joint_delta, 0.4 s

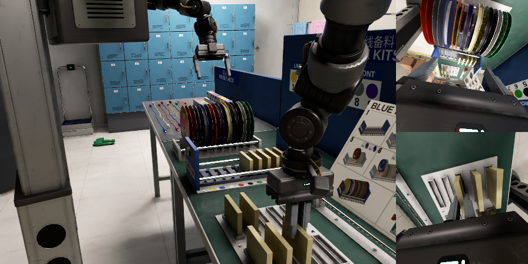R joints 67 67 -122 110 -40 -24 47, 300 -453 65, 0 0 -100, -97 24 0, 10. L joints 92 43 -107 95 -55 24 43, 524 215 292, -12 -48 -87, 97 -24 0, 110. Torso joints 923. Base. Camera -99 -819 413, 45 85 -28, 88 -47 -3

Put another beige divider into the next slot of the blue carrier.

R572440523599369471676490 L499498499495500502497500 B500500500
